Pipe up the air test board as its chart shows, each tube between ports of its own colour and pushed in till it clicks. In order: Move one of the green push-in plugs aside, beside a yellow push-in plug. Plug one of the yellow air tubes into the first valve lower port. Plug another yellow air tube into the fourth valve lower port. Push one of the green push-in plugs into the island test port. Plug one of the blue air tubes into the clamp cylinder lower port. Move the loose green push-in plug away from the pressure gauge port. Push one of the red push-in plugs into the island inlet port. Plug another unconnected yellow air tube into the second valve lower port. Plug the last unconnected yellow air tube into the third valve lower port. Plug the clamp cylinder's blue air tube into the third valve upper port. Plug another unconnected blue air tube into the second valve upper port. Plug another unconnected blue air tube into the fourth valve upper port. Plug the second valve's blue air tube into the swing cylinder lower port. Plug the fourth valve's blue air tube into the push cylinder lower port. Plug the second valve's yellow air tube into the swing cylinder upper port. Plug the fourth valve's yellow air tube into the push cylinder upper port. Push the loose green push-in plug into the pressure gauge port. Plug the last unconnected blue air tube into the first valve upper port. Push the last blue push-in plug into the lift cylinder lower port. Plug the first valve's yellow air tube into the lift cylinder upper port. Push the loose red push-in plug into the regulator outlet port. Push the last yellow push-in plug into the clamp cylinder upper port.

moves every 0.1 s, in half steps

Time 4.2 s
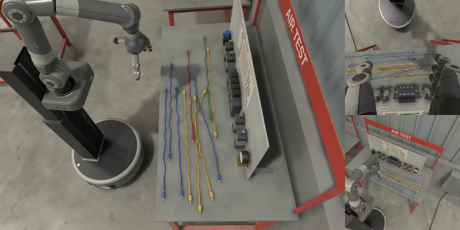C560 R437738472500600500513500599152t500408676i530590678m500590678r470590678e342642460

hold
B504500504
B515500515
B529501529
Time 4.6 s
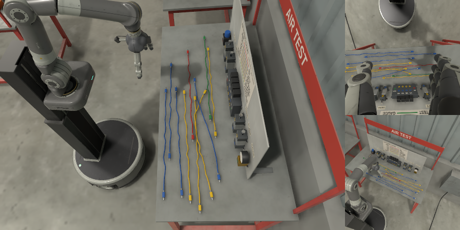C560 R440738475501600500510500600152t500408676i530590678m500590678r470590678e345642460

B541501541
B550502549
R500500502 B556503556
R500500504 B558503557
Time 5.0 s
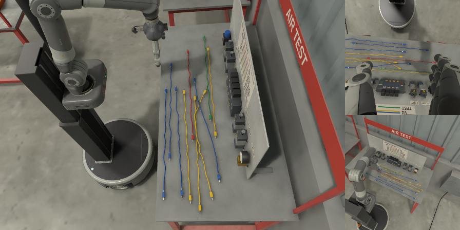C560 R460738494500600500494500600152t500408676i530590678m500590678r470590678e366642464

B556503554
B550502549
B541502540
B528501529
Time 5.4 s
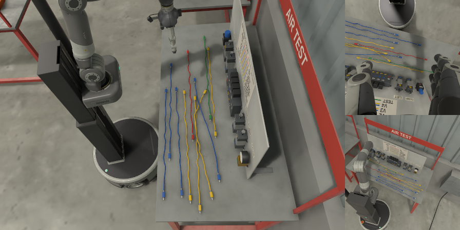C560 R474739514500600500479500598152t500408676i530590678m500590678r470590678e388642471

R496498498 B514501513
R496498494
hold
hold
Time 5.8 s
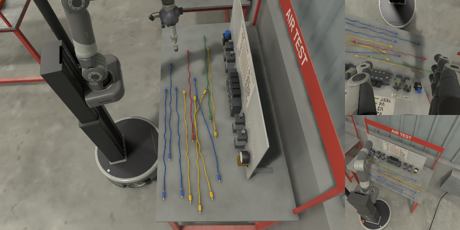C560 R475738515500600500478500598152t500408676i530590678m500590678r470590678e391642472

R502500502
hold
hold
Ri500501500r500501500 B500500500
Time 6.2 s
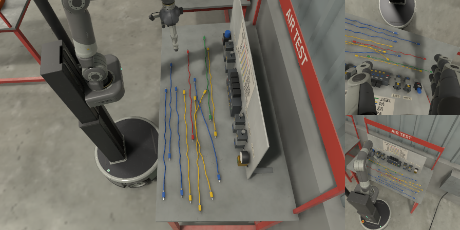C560 R475738515500600500478500598152t500408676i530590678m500590678r470590678e391642472

Ri500507497r500507497
Ri500517491r500517491
Ri500522487r500522487
Ri500517490r500517490
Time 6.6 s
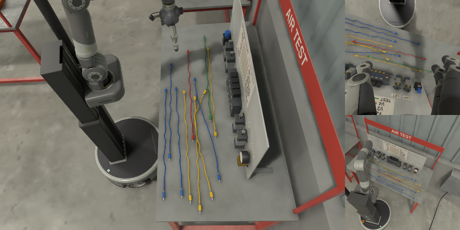C560 R475738515500600500478500598152t500407676i530609668m500590678r470609668e391642472

Ri500516489r500516489
Ri500511492r500511492
Ri500509492r500509492
hold
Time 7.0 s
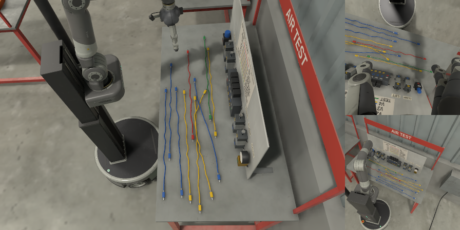C560 R476738515500600500478500598152t500407676i530622658m500590678r470622658e391642472

R500500498500502500500t500505500m500495500
R502500496504506498500t500512500i500502499m500488500r500502499
R504502494508512498500t500511500m500489500
R504502492510520498500t500510499m500490499
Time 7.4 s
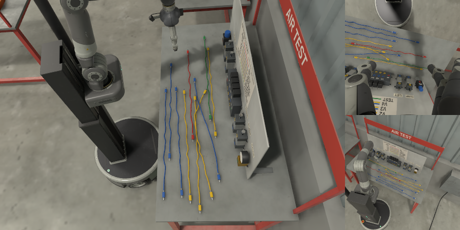C560 R476739514501600504485496599136t500419676i530626656m500578679r470626656e390642471

R506504490512526496500t500508499m500490499
R508504488514530494500t500507500m500489500
R506506488516532496500t500506500m500488500
R508506488516532496500t500507500m500488500
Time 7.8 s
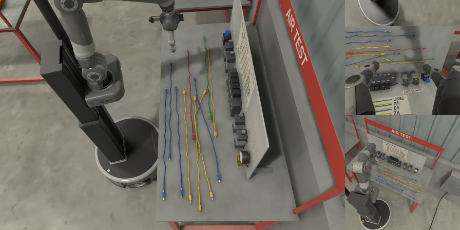C560 R478740512507599514509486599114t500427676i530625657m500564678r470625657e386641470

R508506486516532496500t500507500m500488500
R508506486516534496500t500508499m500488500
R508508486516534496500t500508499m500488500
R510510484516536496500t500509500m500488500
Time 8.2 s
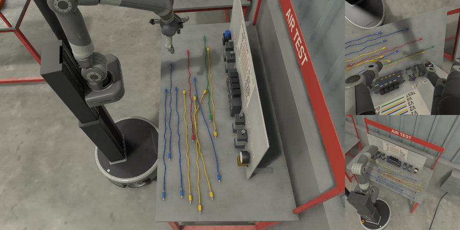C560 R480741510513597522531475592093t500435676i530625657m500551678r470625657e382641469

R510512484518540496500t500509500m500488500
R510512484520542498500t500510500m500488500
R510514482518542498500t500510500m500488500
R512514482518542498500t500510500m500488500
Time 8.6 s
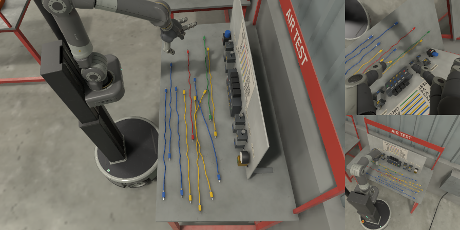C560 R483745506525592530561461569065t500446676i530625657m500535678r470625657e378641468

R512516482520542500500t500512500m500488500
R510516482520542500500t500512500m500488500
R512516482518542500500t500512500m500495500
R512518484518542500500t500512500m500495500
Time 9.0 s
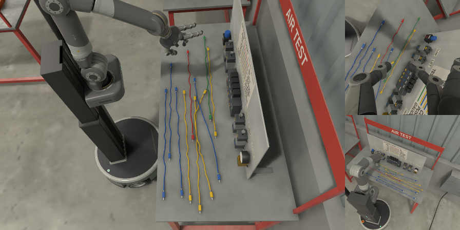C560 R486748502535587534579453539040t500460676i530625657m500523678r470625657e376641467

R512520484518542500500t500512500
R512520482518542502500t500512500m500498500
R512518482518542502500
R514520482518544502500t500507498i500498502m500487496r500498502
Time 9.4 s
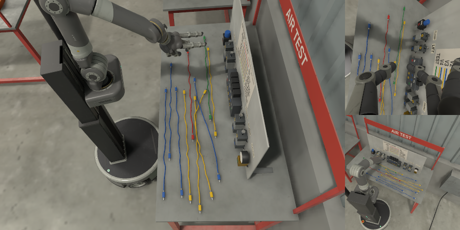C560 R489753498545583533587452504025t500472676i530625657m500521678r470625657e376641467

R514522482518544502500t500504500i500499500m500499500r500499500
R514524482516542502500t500507498i500499501m500491497r500499501
R514524480516542502500t500516495i500497503m500482492r500497503
R514524480516542504500t500501501i500504496m500506502r500504496
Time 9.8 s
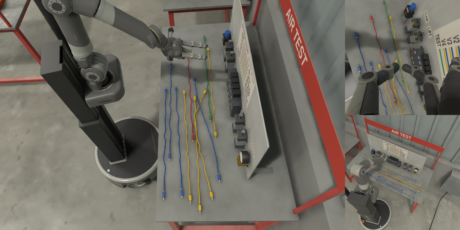C560 R493758493553580528584456468000t500482673i530621660m500505673r470621660e378641467

R514526482516542504500t500497502i500503497m500512504r500503497
R516526482516544502500
R516528482514544504500
R516528482514544504500
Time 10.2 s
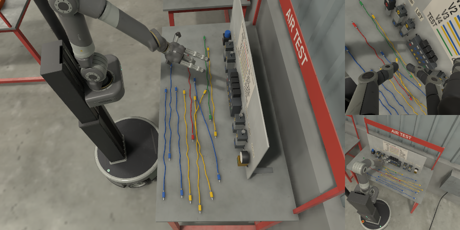C560 R496764489558579518569465436020t500477676i530624657m500520678r470624657e384641468

R518528482514544502500
R518528480512544502500
R518530480512544504500
R518532480512544504500
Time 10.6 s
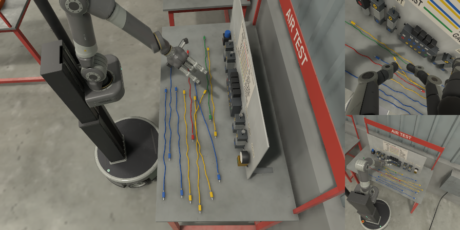C560 R500771484560580506543475413020t500477676i530625657m500521678r470625657e393642468

R518530480510544504500
R518530482508544502500e550510499
R518532482506546502500
R520534480506546500500
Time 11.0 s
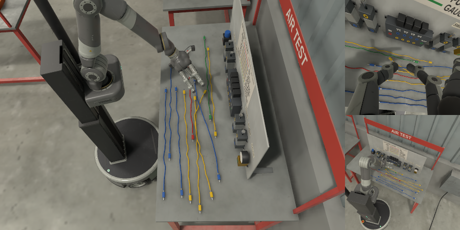C560 R505778479558581491510482402020t500477676i530625657m500521678r470625657e404645469

R520534482506544500500
R518534482506546500500
R518534482504546500500
R520534482502546498500
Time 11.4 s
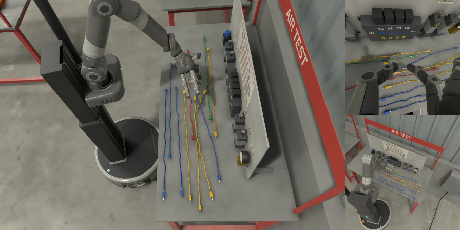C560 R509786475551582475475486404020t500477676i530625657m500521678r470625657e417649471

R520534482502546498500
R518534482500546498500
R518536482500546496500
R518536482500546494500
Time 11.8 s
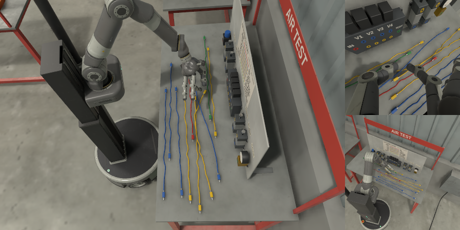C560 R513794470541581459442488420020t500477676i530625657m500521678r470625657e430657476

R518534482498546494500
R518534484498546494500
R518534484498546494500
R518534484496544494500
